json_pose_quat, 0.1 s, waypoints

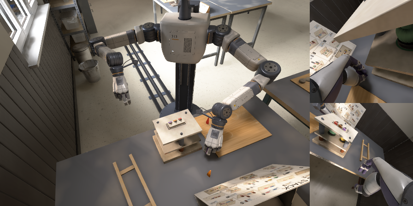R 540 -230 203, 0 0 -100, 88 48 0, 40, tips 15 19 124, 24 74 125, 6 74 125, -10 40 66, -21 39 59. L 652 231 31, 7 -1 -100, -99 15 -7, 1, tips 15 -40 125, 24 -55 125, 7 -55 126, -10 -40 58, -21 -40 53. Base. Camera 1163 163 878, -66 -25 -71, -27 96 -8
{"right": {"position": [0.540, -0.230, 0.203], "rotation": [0.000, 0.511, 0.860, 0.000], "gripper": 0.040, "thumb": [0.015, 0.019, 0.124], "index": [0.024, 0.074, 0.125], "middle": [0.006, 0.074, 0.125], "ring": [-0.010, 0.040, 0.066], "little": [-0.021, 0.039, 0.059]}, "left": {"position": [0.652, 0.231, 0.031], "rotation": [0.024, -0.650, 0.759, -0.027], "gripper": 0.001, "thumb": [0.015, -0.040, 0.125], "index": [0.024, -0.055, 0.125], "middle": [0.007, -0.055, 0.126], "ring": [-0.010, -0.040, 0.058], "little": [-0.021, -0.040, 0.053]}, "base": [0.000, 0.000, 0.000]}

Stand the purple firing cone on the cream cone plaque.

{"right": {"position": [0.539, -0.230, 0.203], "rotation": [0.001, 0.507, 0.862, -0.001], "middle": [0.006, 0.075, 0.125]}, "left": {"position": [0.652, 0.231, 0.087], "rotation": [0.021, -0.647, 0.762, -0.024], "gripper": 0.000, "thumb": [0.016, -0.050, 0.121], "index": [0.022, -0.049, 0.123], "middle": [0.006, -0.051, 0.124], "ring": [-0.010, -0.042, 0.056], "little": [-0.021, -0.041, 0.052]}, "base": [0.000, 0.000, -0.001]}
